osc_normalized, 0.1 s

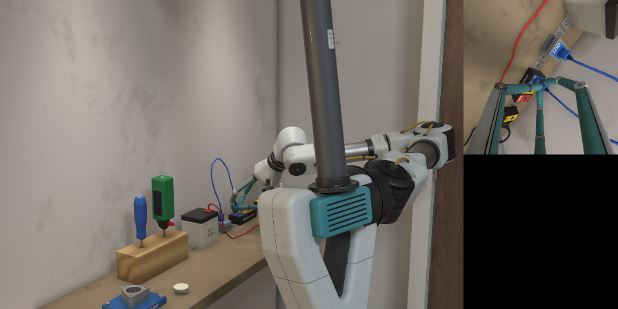R 667 -329 51, 64 14 -75, 70 29 65, 5, tips 0 -2 193, 14 4 198, -11 4 197. Base. Camera -611 755 590, 75 -62 -22, -64 -77 -2

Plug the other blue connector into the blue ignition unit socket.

[0.004, -0.003, -0.007, 0.000, 0.000, 0.000, 0.78, 0.000, 0.000, 0.000, 0.000, 0.000, 0.000, 0.000, 0.000, 0.000, 0.000, 0.000, 0.000]
